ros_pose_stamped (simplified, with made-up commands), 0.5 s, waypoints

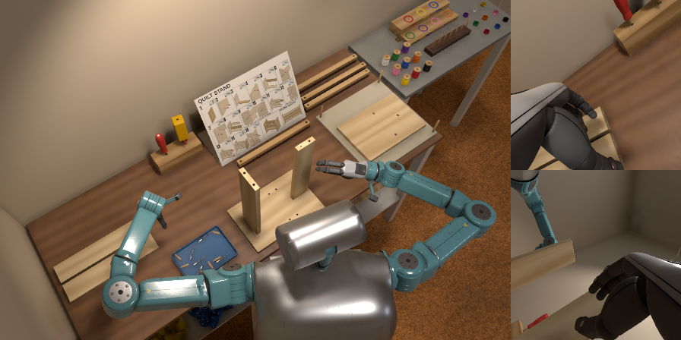R 460 -69 1089, 38 83 -41, -22 51 83, 39, tips 16 20 124, 21 73 125, 4 74 126. L 384 498 969, -15 -14 -98, -72 -66 21, 49, tips 15 -3 125, 15 -90 126, 6 -44 74. Base. Camera -297 183 2397, 51 -2 -86, -7 -100 -2
right_pose: {position: {x: 0.4596, y: -0.0692, z: 1.0888}, orientation: {x: 0.003, y: 0.838, z: 0.497, w: 0.224}}
right_gripper: {position: 0.0386}
right_thumb: {thumb_x: 0.0156, thumb_y: 0.0198, thumb_z: 0.1245}
right_index: {index_x: 0.0212, index_y: 0.0731, index_z: 0.1253}
right_middle: {middle_x: 0.0038, middle_y: 0.0736, middle_z: 0.1256}
left_pose: {position: {x: 0.3837, y: 0.4982, z: 0.9688}, orientation: {x: 0.910, y: -0.401, z: -0.043, w: 0.095}}
left_gripper: {position: 0.0487}
left_thumb: {thumb_x: 0.0153, thumb_y: -0.0030, thumb_z: 0.1246}
left_index: {index_x: 0.0150, index_y: -0.0898, index_z: 0.1256}
left_middle: {middle_x: 0.0063, middle_y: -0.0435, middle_z: 0.0741}
base: {forward: 0.0000, left: 0.0000, turn_left: 0.000}

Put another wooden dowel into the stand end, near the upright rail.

right_pose: {position: {x: 0.4595, y: -0.0695, z: 1.0889}, orientation: {x: 0.001, y: 0.838, z: 0.497, w: 0.224}}
right_gripper: {position: 0.0387}
right_thumb: {thumb_x: 0.0154, thumb_y: 0.0199, thumb_z: 0.1245}
right_index: {index_x: 0.0212, index_y: 0.0735, index_z: 0.1258}
right_middle: {middle_x: 0.0038, middle_y: 0.0736, middle_z: 0.1257}
left_pose: {position: {x: 0.3741, y: 0.4918, z: 0.9773}, orientation: {x: 0.873, y: -0.477, z: -0.005, w: 0.100}}
left_gripper: {position: 0.0345}
left_thumb: {thumb_x: 0.0163, thumb_y: -0.0133, thumb_z: 0.1114}
left_index: {index_x: 0.0160, index_y: -0.0776, index_z: 0.1079}
left_middle: {middle_x: 0.0062, middle_y: -0.0433, middle_z: 0.0744}
